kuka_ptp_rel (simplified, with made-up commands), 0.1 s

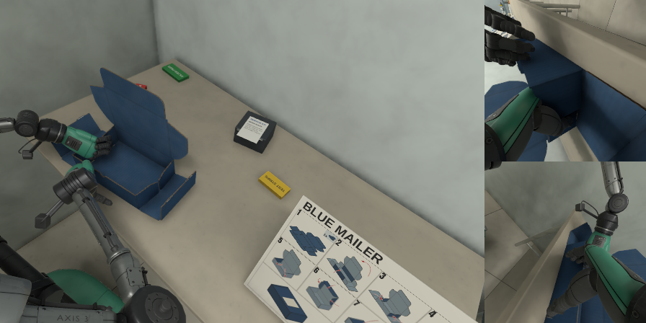R joints 37 43 -74 121 30 -49 -13, 349 2 58, 37 -5 -93, 11 99 -1, 96, tips 15 -12 123, 21 106 124, 4 106 125, -12 107 121, -28 105 102. L joints 9 38 -34 103 47 -34 -91, 492 133 27, 80 6 -60, 9 97 21, 0, tips 15 -38 124, 21 -53 126, 5 -50 124, -12 -47 120, -27 -49 110. Torso joints 319. Base. Camera 136 -512 775, 59 25 -76, 52 -84 13

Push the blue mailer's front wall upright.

L: PTP_REL {A1 -0.38, A2 0.17, A3 0.01, A4 0.26, A5 -0.36, A6 0.99, A7 -0.35}
L: GRIP(0.2)
L: SET_thumb({thumb_x 0.5, thumb_y 1.4, thumb_z 1.2})
L: SET_middle({middle_x -0.1, middle_y -0.9, middle_z 1.5})
